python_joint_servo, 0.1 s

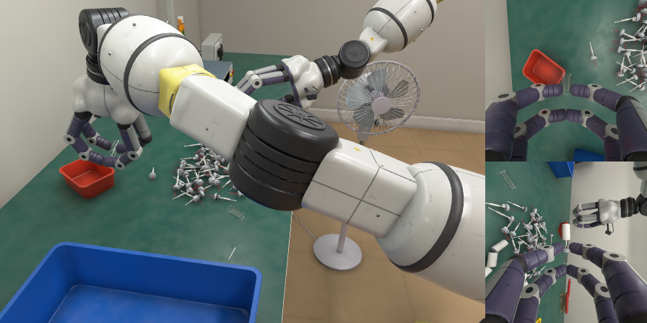R joints 135 10 -130 103 5 -19 137, 828 182 197, 62 71 -34, 27 22 94, 11, tips 30 -18 233, 29 18 233, -29 10 234, -29 -8 234. L joints 116 29 -112 46 -74 84 -136, 1003 503 133, 24 3 -97, -84 -49 -22, 12, tips 30 19 211, 29 -19 211, -29 -10 210, -29 10 210. Torso joints 352. Camera 249 948 663, 50 -67 -56, -80 -60 0
right.servo_j([2.359, 0.179, -2.277, 1.804, 0.086, -0.330, 2.384])
right.gripper.move(0.011)
right.move_thumb(0.030, -0.018, 0.233)
right.move_index(0.029, 0.018, 0.233)
right.move_middle(-0.029, 0.010, 0.234)
right.move_ring(-0.029, -0.008, 0.234)
left.servo_j([2.025, 0.506, -1.950, 0.796, -1.290, 1.471, -2.380])
left.gripper.move(0.012)
left.move_thumb(0.030, 0.019, 0.211)
left.move_index(0.029, -0.019, 0.211)
left.move_middle(-0.029, -0.010, 0.210)
left.move_ring(-0.029, 0.010, 0.210)
torso.move(0.352)

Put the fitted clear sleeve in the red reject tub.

right.servo_j([2.356, 0.181, -2.275, 1.804, 0.083, -0.330, 2.384])
right.gripper.move(0.000)
right.move_thumb(0.030, 0.005, 0.222)
right.move_index(0.029, -0.015, 0.217)
right.move_middle(-0.029, -0.026, 0.214)
right.move_ring(-0.029, 0.027, 0.214)
left.servo_j([1.977, 0.489, -1.943, 0.712, -1.323, 1.380, -2.429])
left.gripper.move(0.000)
left.move_thumb(0.030, 0.011, 0.206)
left.move_index(0.027, -0.008, 0.205)
left.move_middle(-0.029, 0.000, 0.204)
left.move_ring(-0.029, -0.001, 0.204)
